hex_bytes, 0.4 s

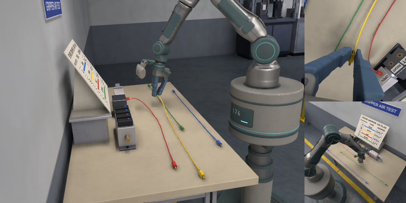R -7 485 1483, -18 98 -10, -85 -20 -48, 12. Base. Camera 554, -1 33 94, 100 4 0

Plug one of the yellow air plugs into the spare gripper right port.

8249318097F98BF462FFF800800800
